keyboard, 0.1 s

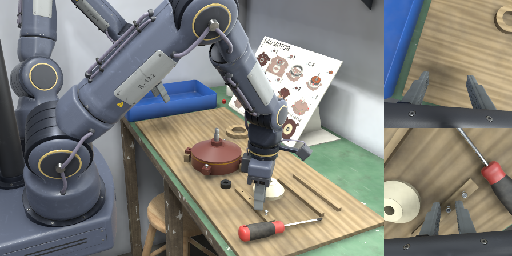R 154 531 776, 0 100 0, -30 0 -95, 24. L -104 433 1237, 40 88 26, 55 0 -84, 59. Base. Camera 568, 0 41 91, 100 0 0

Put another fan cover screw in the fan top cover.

R> x24
